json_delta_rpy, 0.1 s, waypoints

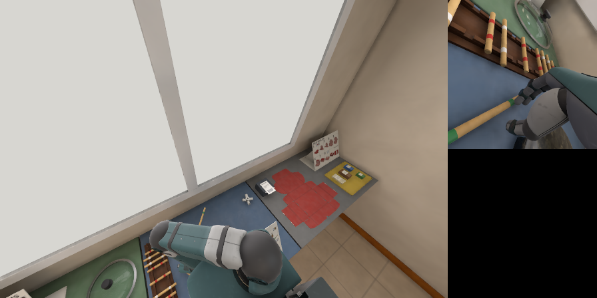R 276 234 29, 14 -8 -99, 53 85 0, 34, tips 15 25 124, 23 67 125, 7 80 128. Base. Camera 13 134 1166, 65 -35 -67, -48 -88 0

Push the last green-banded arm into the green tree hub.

{"arm": {"position": {"x": -1.1, "y": 2.2, "z": 2.4}, "rotation": {"roll": -0.5, "pitch": -0.1, "yaw": 0.6}, "grip": 0.44, "thumb": {"thumb_x": 0.0, "thumb_y": -6.8, "thumb_z": 0.0}, "index": {"index_x": 1.3, "index_y": 9.4, "index_z": 0.2}, "middle": {"middle_x": -1.2, "middle_y": -4.3, "middle_z": -2.6}}, "base": {"forward": 1.0, "left": 0.0, "turn_left": 0.0}}
